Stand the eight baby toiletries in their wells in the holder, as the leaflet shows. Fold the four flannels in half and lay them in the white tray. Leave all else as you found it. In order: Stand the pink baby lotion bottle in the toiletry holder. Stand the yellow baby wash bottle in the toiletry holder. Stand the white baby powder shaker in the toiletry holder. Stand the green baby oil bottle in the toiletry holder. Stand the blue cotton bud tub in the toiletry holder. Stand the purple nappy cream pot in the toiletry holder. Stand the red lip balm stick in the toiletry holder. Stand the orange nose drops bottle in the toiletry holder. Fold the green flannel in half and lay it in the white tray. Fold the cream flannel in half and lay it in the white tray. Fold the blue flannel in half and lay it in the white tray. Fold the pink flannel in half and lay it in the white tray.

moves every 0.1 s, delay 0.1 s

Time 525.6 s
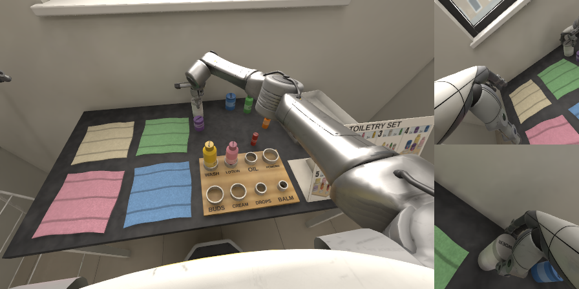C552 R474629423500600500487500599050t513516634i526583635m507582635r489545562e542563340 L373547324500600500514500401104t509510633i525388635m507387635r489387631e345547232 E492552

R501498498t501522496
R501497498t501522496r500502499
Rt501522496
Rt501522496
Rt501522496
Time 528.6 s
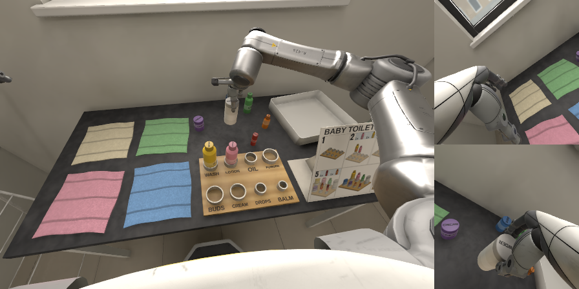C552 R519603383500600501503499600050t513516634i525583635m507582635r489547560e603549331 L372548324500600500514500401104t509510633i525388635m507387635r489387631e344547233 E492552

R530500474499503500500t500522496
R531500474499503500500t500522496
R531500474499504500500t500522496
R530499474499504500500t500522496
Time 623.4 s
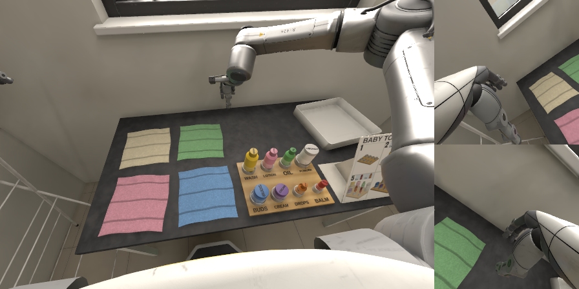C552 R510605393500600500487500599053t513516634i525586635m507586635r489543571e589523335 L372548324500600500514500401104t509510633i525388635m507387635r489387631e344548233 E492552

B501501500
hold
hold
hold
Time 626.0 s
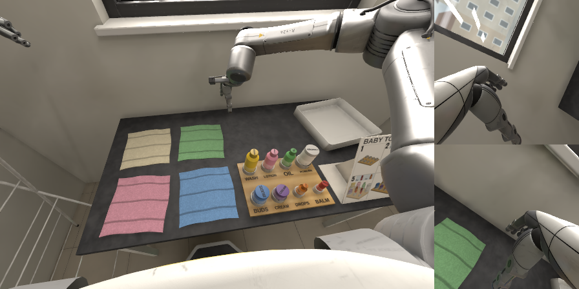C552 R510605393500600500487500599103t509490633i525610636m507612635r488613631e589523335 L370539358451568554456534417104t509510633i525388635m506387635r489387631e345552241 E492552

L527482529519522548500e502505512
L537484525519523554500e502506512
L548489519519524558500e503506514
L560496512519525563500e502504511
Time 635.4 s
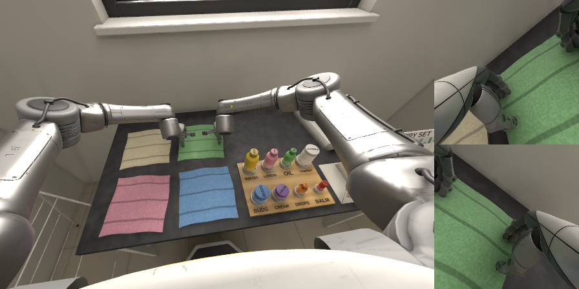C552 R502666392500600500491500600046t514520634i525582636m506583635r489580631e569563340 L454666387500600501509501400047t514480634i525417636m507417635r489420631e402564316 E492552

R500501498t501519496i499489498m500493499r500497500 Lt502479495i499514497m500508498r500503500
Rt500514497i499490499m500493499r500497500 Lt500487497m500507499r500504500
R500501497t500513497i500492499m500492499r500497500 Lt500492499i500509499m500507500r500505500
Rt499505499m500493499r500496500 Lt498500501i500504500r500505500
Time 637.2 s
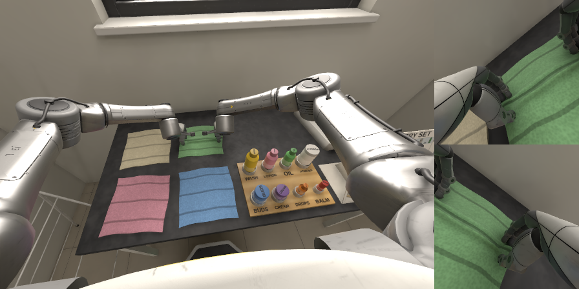C552 R502666392500600500491500600028t515529633i524573635m507575635r489576631e569563340 L454666387500600501509501400030t515471634i525426635m506425635r489424631e402564316 E492552

Rt500507499i500497500m500499500r500494500 Lt501491498i500503499m500502499r500505500
Rt501511497i500495499m500497499r500495500 Lt501486497i500507499m500504499r500504500
Rt501515496i500492498m500496499 L500503499t502481494i499510497m500506498
Rt501515496i499491498m500495499r500498500 Lt501482494i499512497m500506499
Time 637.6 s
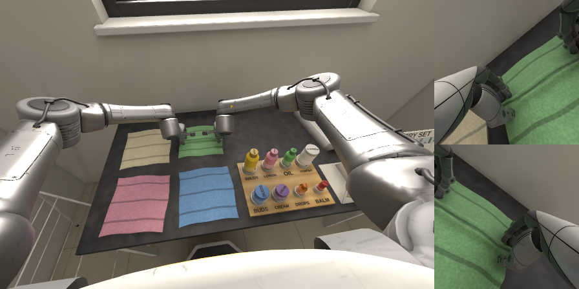C552 R502666392500600500491500600021t516535633i525571635m507574635r489570631e569563340 L454666387500600501509501400019t517462632i525428635m507426634r489429631e402564316 E492552

Rt501518494i499488497m500493498 Lt501482493i499514496m500508498r500502500
Rt501517494i499489497m500492498r500498500 Lt500488496i499511497
Rt501519492i499487496m499491498r500497500 Lt501484493i498514495m499508498r500503500
R500502497t501517492 L500502497t501484493r500503500
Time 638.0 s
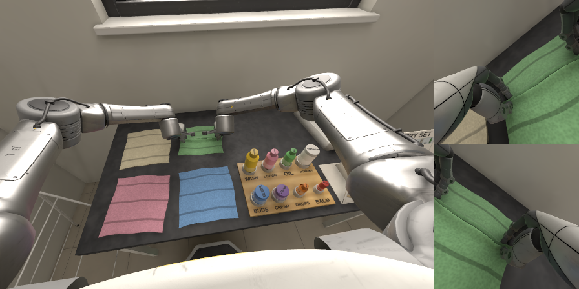C552 R502666392500600500491500600005t518546630i525565634m507569634r489567631e569563340 L454666387500600501509501400004t518452630i524432634m507431634r489432631e402564316 E492552

R500503498t501515493r500497500 Lt500487494i499514496r500503500
Rt500511496i498490497 Lt500489496i499512497m500506499
Rt500513495i498489497r500498500 L500503497t501485493i498515495m500507498
Rt500513495m500494499r500498500 Lt501484493i498516495m500507498r500502500
Rt502521490i498484494m500492497 Lt501481491i498518494m500509498
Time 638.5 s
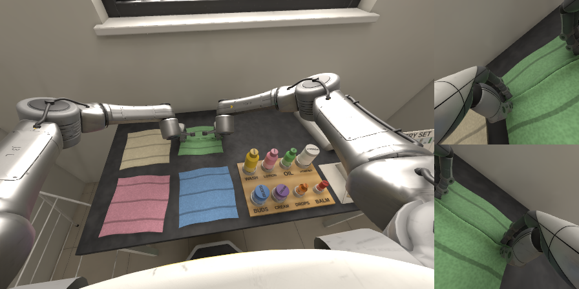C552 R501666392500600500491500600004t518545631i524565634m506567634r489563631e569563340 L454666388500600501509501400003t518452630i524433635m506433634r489436632e402564316 E492552

Rt502522490i498483494m500491497 Lt501480490m500509497
R501502497t502523489m500491497r500499500 L500503497t502479490i498519493m500509497r500502500
Rt502523489i498483493r500499500 Lt502479490m500509497
R501503498t502524489i498482493m500491497r500498500 Lt502479490
Rt502524488 Lt502479489m500510497
Rt502524488i498481493m500491496 Lt502479489i498520493r500501500
R501502498t502525488r500499500 Lt502479489
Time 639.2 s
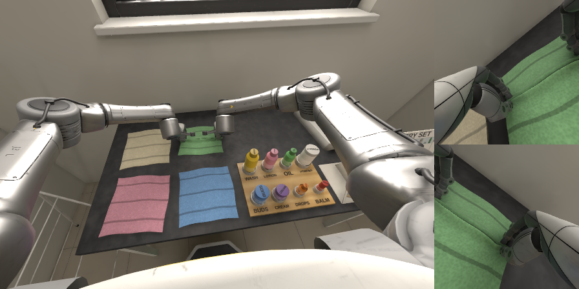C552 R502666392500600500491500600002t518546631i525565635m506565635r489561632e569563340 L454666388500600501509501400002t518452631i525433635m507433635r489438632e402564316 E492552

Rt502525488m499490496 Lt502478489
Rt502525487i497480492r500499500 L501503497t502478489m499511496r500502500
Rt502525487 Lt502478489
Rt502525487 Lt502477489
Rt502525487 Lt502477489
Rt502525487r500499500 Lt502477488i497520492
Rt502525487 L500503497t502477488
R501502498t502525487 L500502497t502477488
R501500498t502525487 L500500497t502477488
R501497498t502525487 L500497497t502477488
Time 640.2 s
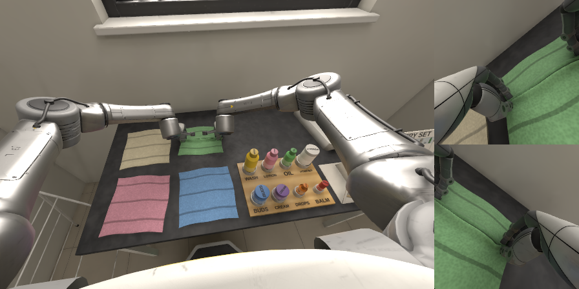C552 R502666391500600500491500600002t518546631i525564635m506565635r489559632e570563340 L454666387500600501509501400002t518452631i525433635m506434635r489439632e402564316 E492552

R501493498t502525487 L500494497t502477488
R500489499t503526487 L500490498t502477488
R500486499t503526487 L500486498t502477488
R500485498t503526487 L501484498t502477488i497521492
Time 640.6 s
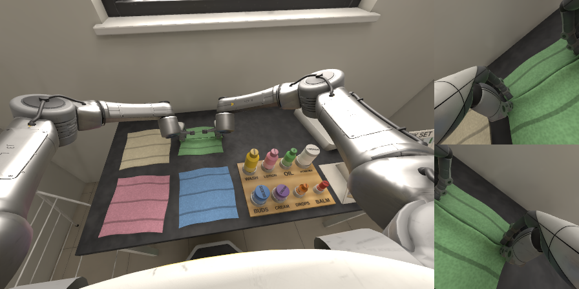C552 R502661391500600500491500600002t518546632i525565635m506564635r489559632e571560340 L454661386500600500509500400002t518452631i525433635m506434635r489439632e400561316 E492552

R500483498t503526487m500490496 L500482499t502477488
R500480499t503526487 L500480500t502477488
R501478499t503526487i497479492 L500479499t502476488r499501499
R500477499t503526487r500499500 L500476499t502476488m500510496
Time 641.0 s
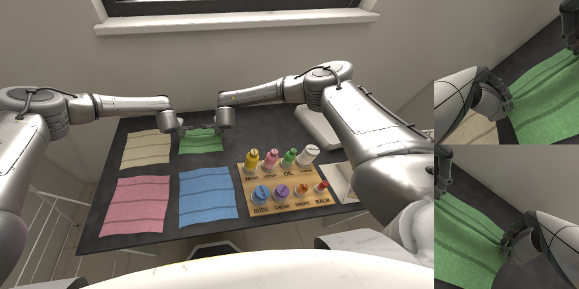C552 R502654391500600500491500600002t518546632i524565635m506564635r489559632e573554340 L454654387500600500509500400002t518452631i524433636m506435635r489439632e398556316 E492552

R500475499t503526487 L500475499t502476488
R501474499t503527487i498479491 L500474498t502476488m500511496
R500474499t503527486m500490496 L500474498t502476488i498521492
R500474499t503527486r500499500 L500474499t502475487
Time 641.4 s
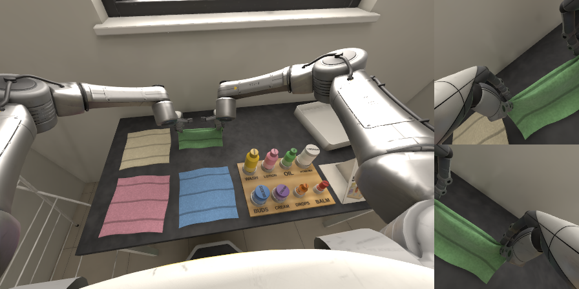C552 R502643391500600500491500600001t518546632i526564636m506564635r489558632e575547340 L454643387500600501509500400002t518453631i523434636m506435636r488440631e396548315 E492552

R500474499t503527486 L500474499t502475487i499522491r500501500
R500475498t503528486 L500474499t502475487
R501474498t503528486 L501474499t502475487
R501475499t503528486m499489495 L501475499t503474487i495521492m500511495
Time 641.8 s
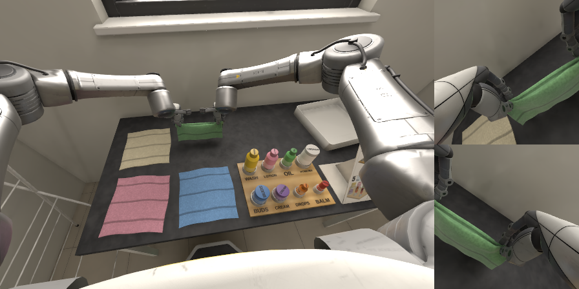C552 R502631391500600500491500600001t518546632i527563635m507564635r489558632e578540340 L455631387500600501509501400001t518453632i527435635m506435636r488441631e394541314 E492552

R500475499t503528486i495479491 L500476499t503474487
R500477499t503528486 L500478499t503474487r500501500
R500479499t503528486r500499500 L500479499t503474487i497522491m499512495
R500483499t503528486i493481492 L499483498t503474487
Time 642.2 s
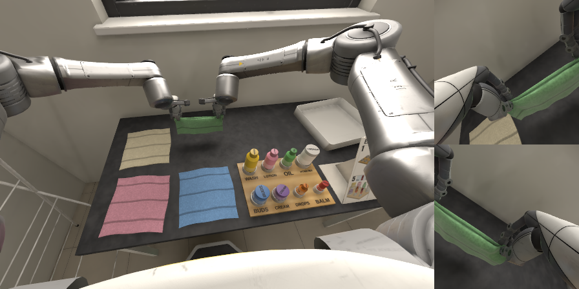C552 R502622391500600500491500600000t518546632i530561635m506564635r489557632e579534339 L455623387500600500509500400001t518452632i525435636m507436636r488442631e392536313 E492552

R501487499t503528485 L500487499t503474487
R501492499t503528485i492481492 L500491499t503473486r500501500
Rt503529485 Lt503473486
R500499499t503528485 Lt503473486
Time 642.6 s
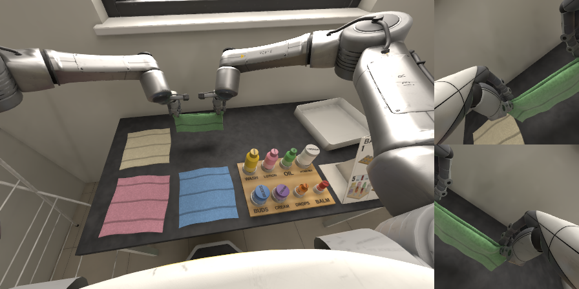C552 R501619391500600500491500600000t518547632i525563636m506563635r489557632e580532339 L454619387500600500509500400001t518453632i526436636m507436636r488442631e392533313 E492552

Rt503527486 Lt503473486
Rt503527486i496478490 Lt503473486
Rt503527486 Lt503473486
Rt503527486 Lt503473486
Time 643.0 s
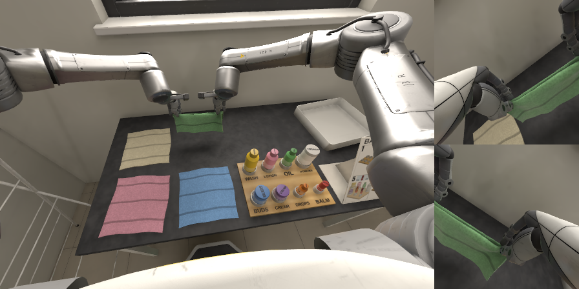C552 R501619391500600500491500600000t518548632i521565636m506562635r489557632e580532339 L455619387500600500509500400001t518453632i526436636m507436636r488443631e392533313 E492552

Rt503527486 Lt503473486
Rt503527486 Lt503473486
Rt503527486 Lt503473486
Rt503527486 Lt503473486
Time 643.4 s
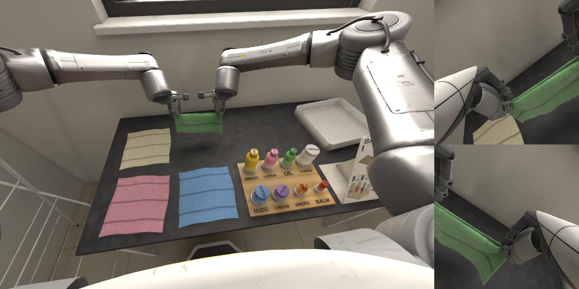C552 R501619391500600500491500600000t518548632i521565636m505561635r489557632e580532339 L455619387500600500509500400001t518453632i526436636m507436636r488443631e392533313 E492552

Rt503527486 Lt503473486
Rt503527486 Lt503473486
Rt503527486 Lt503473486 B500497500
Rt503527486 Lt503473486 B500492500
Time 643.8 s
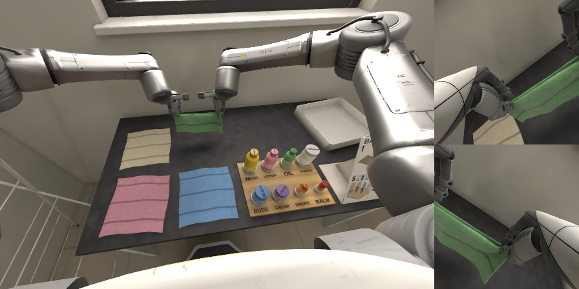C552 R501619391500600500491500600000t518548632i521565636m505561635r489557632e580532339 L455619387500600500509500400001t518452632i526436636m507436636r488443631e392533313 E492552

Rt503527486 Lt503473486 B500485500
Rt503527486 L502499499t503473486 B501478500
Rt503526486 Lt503473486 B501471500
Rt503526486 Lt503473486 B501465499
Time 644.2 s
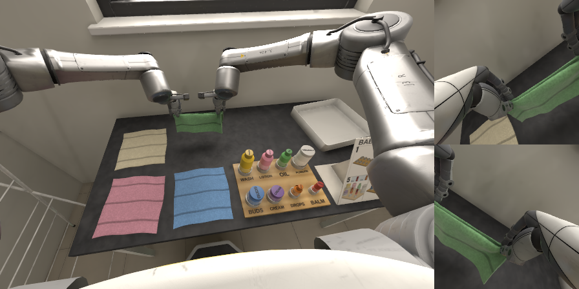C552 R502619391500600500491500600000t518548632i521565636m505561635r489557632e579532339 L455619387500600500509500400001t518452632i526436636m507436636r488443631e391533313 E492552

Rt503527486 Lt503473486 B500460499
Rt503527486 Lt503473486 B500455499
Rt503527486 Lt503473486 B501449499
Rt503527486 Lt503473486 B501445499
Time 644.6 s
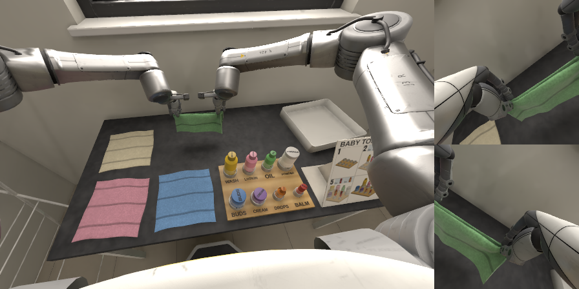C552 R501619391500600500491500600000t518548632i521565636m505561635r489557632e577532339 L455619387500600500509500400001t518452632i526436636m507436636r488443631e390533313 E492552

Rt503526486 Lt503473486 B501441499
Rt503526486 Lt503473486 B501437499
Rt503526486 Lt503473486 B501433499
Rt503527486 Lt503473486 B501430499
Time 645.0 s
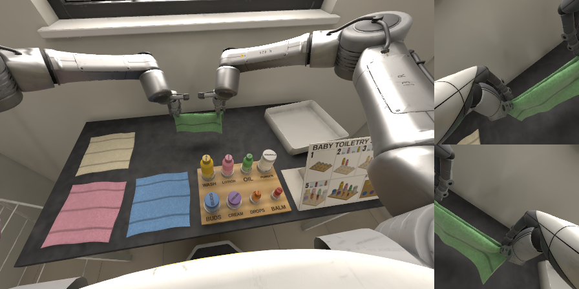C552 R501619391500600500491500600000t518548632i521565636m505561635r489557632e576532338 L455619387500600500509500400001t518452632i526436636m507436636r488443631e389533312 E492552

Rt503527486 Lt503473486 B502430499
Rt503526486 Lt503473486 B502429499
Rt503526486 Lt503473486 B501428499
Rt503526486 Lt503473486 B501427499
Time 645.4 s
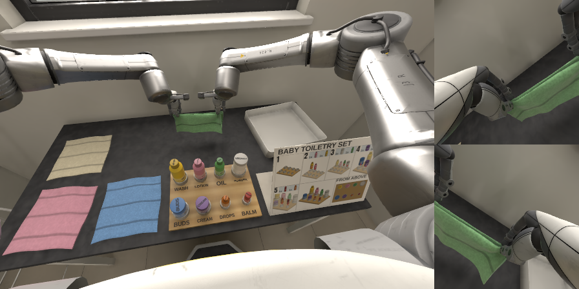C552 R501619391500600500491500600000t518548632i521565636m505561635r489557632e580532339 L455619387500600500509500400001t518452632i526436636m507436636r488443631e392533313 E492552

Rt503527486 Lt503473486 B501428499
Rt503527486 Lt503473486 B501428499
Rt503526486 Lt503473486 B501430499
Rt503526486 Lt503473486 B501433499
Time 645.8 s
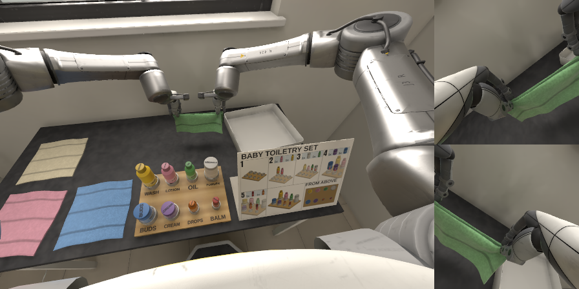C552 R501619391500600500491500600000t518548632i521565636m505561635r489557632e579532339 L455619387500600500509500400001t518452632i526436636m507436636r488443631e392533313 E492552

Rt503527486 Lt503473486 B501437499
Rt503527486 Lt503473486 B501440499
Rt503527486 Lt503473486 B501443499
Rt503526486 Lt503473486 B501448499
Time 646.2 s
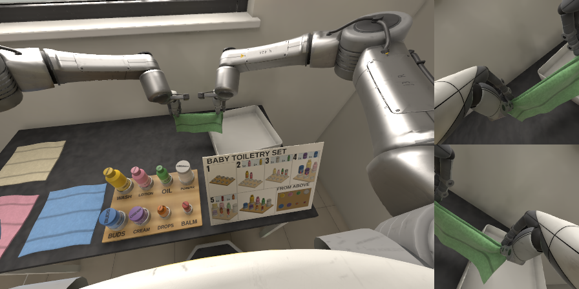C552 R501619391500600500491500600000t518548632i521565636m505561635r489557632e579532339 L455619387500600500509500400001t518452632i526436636m507436636r488443631e392533313 E492552

Rt503526486 Lt503473486 B501453500
Rt503527486 Lt503473486 B501459500
Rt503527486 Lt503473486 B501464499
Rt503527486 Lt503473486 B501471499
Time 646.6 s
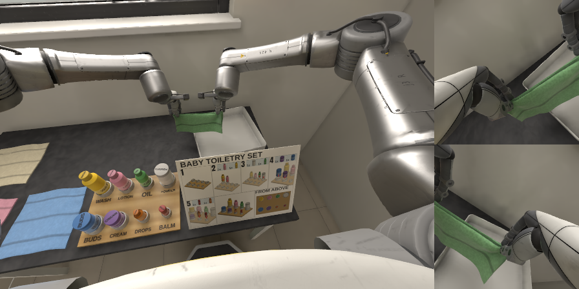C552 R501619391500600500491500600000t518548632i521565636m505561635r489557632e577532339 L454619387500600500509500400001t518452632i526436636m507436636r488443631e390533312 E492552

Rt503527486 Lt503473486 B500477500
Rt503527486 Lt503473486 B500483500
Rt503527486 Lt503473486 B500490500
Rt503527486 Lt503473486
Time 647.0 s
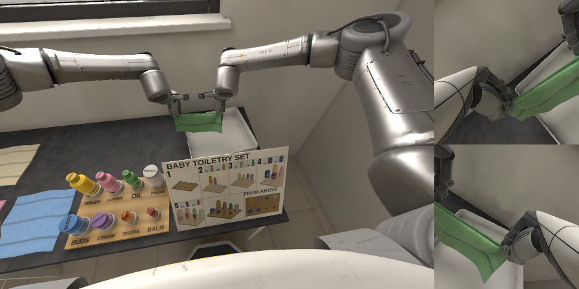C552 R501619391500600500491500600000t518548632i521565636m505561635r489557632e579532339 L454619387500600500509500400001t518452632i526436636m507436636r488443631e391533313 E492552

Rt503527486 Lt503473486
Rt503527486 Lt503473486
Rt503527486 Lt503473486
Rt503527486 Lt503473486
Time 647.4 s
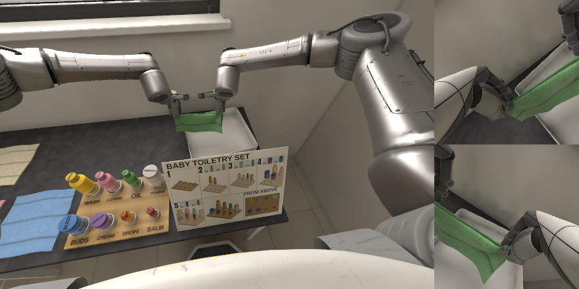C552 R501619391500600500491500600000t518548632i521565636m505561635r489557632e580532339 L455619387500600500509500400001t518452632i526436636m507436636r488443631e392533313 E492552

Rt503527486 Lt503473486
Rt503526486 Lt503473486
Rt503526486 Lt503473486
Rt503527486 Lt503473486
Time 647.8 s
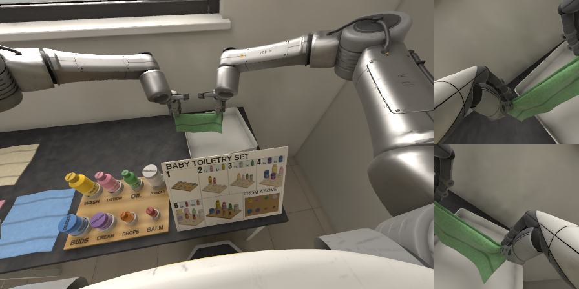C552 R501619391500600500491500600000t518548632i521565636m505561635r489557632e580532339 L455619387500600500509500400001t518452632i526436636m507436636r488443631e392533313 E492552

Rt503527486 Lt503473486
R500499499500500500500t503527486 L500499499t503473486
R502499498t503527486 L501499498t503473486
R505501498500499500500t503526486 L504500496500499500500t503473486
R509502497t503526486 L507502494t503473486
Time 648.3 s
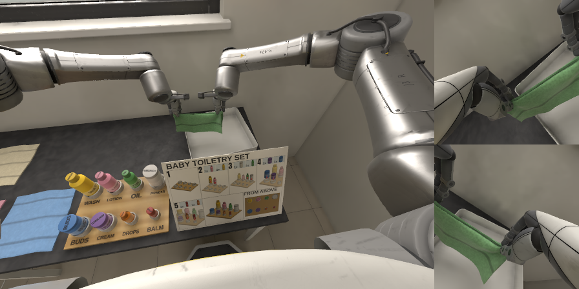C552 R501619391500600500490500600000t518548632i521565636m505561635r489557632e581532339 L455619386500600500509500400001t518452632i526436636m507436636r488443631e393533313 E492552

R513503496500498500500t503526486 L511503493500498500500t503473486
R516504496500497500500t503527486 L515504491500497500500t503473486
R520506495500496500500t503527486 L518505489500496500500t503473486
R522507494500496499500t503526486 L519505488500496501500t503473486
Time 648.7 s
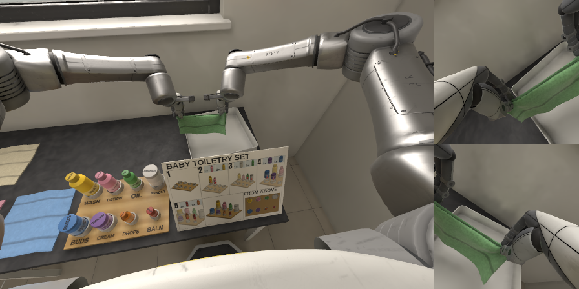C552 R507620390499600500486500599000t518548632i520565636m505561635r489557632e587532337 L461620384501600500513500401001t518453632i526436636m507436636r488443631e396534315 E492552

R522507494500496499500t503526486 L519505487500496501500t503473486
R522506494500496500500t503526486 L519506487500496500500t503473486
R522506494500496500500t503526486 L519506488500496500500t503473486
R522506494500496500500t503526486 L519505488500496501500t503473486
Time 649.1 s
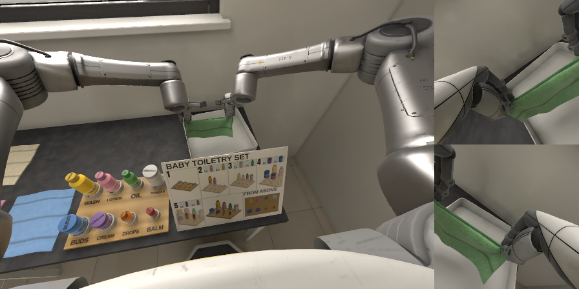C552 R516624387500600500479500598000t518548632i520565636m505561635r489557632e595533334 L470624378501600500520500402001t518453632i527436636m507436636r488443631e403536319 E492552

R522507494500496500500t503526486 L518505487500496501500t503473486
R521508495500496499500t503526486 L518506487500496500500t503473486
R518509497500497499500t503526486i501476490 L517507488500496500500t503473486
R514511499500497499500t503526486 L513508491500496500500t503473486
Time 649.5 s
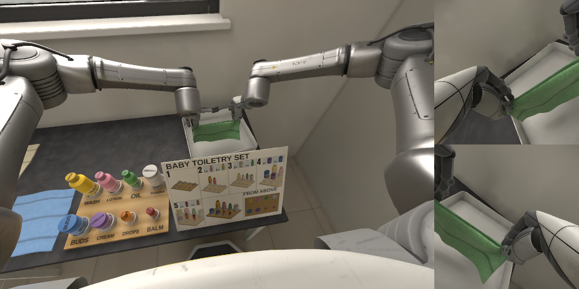C552 R523626386500600500474500596000t518548632i520565636m505561635r489557632e602534331 L478626374501600500525500403001t518453632i527436636m507436636r488443631e410538322 E492552

R508515502t503526486 L508512496500497501500t503473486
R503517505t503526486 L504516500t503473486
R500519507501500500500t503526486 L499519504500499500500t503473486
R498520507t503526486 L496520507t503473486
